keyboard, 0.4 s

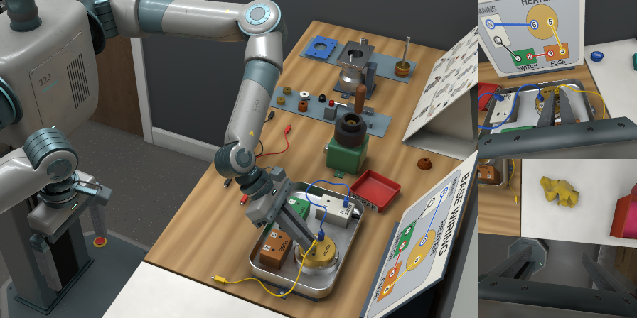R -304 983 777, 0 100 0, -46 0 -89, 128. L 153 1157 951, 64 71 -29, -42 0 -91, 11. Base. Camera 1245, 0 69 73, 100 0 0

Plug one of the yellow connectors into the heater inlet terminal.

R> a1 L> f19 j1 x11
